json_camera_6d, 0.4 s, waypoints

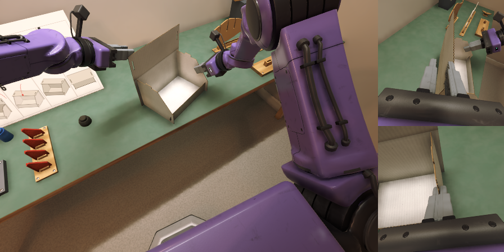R 39 -228 733, -61 -4 79, 61 -66 43, 1. L -193 -228 566, 54 -31 78, 79 51 -34, 20. Camera 579, 0 -56 -83
{"right": {"position": [0.039, -0.228, 0.733], "rotation": [-0.508, -0.747, -0.429, 0.612, -0.664, 0.430], "gripper": 0.001}, "left": {"position": [-0.193, -0.228, 0.566], "rotation": [0.294, -0.802, -0.520, 0.792, 0.509, -0.337], "gripper": 0.020}}

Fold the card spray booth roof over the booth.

{"right": {"position": [0.037, -0.228, 0.736], "rotation": [-0.509, -0.748, -0.425, 0.613, -0.662, 0.431], "gripper": 0.000}, "left": {"position": [-0.133, -0.178, 0.581], "rotation": [0.372, -0.838, -0.400, 0.789, 0.512, -0.339], "gripper": 0.020}}
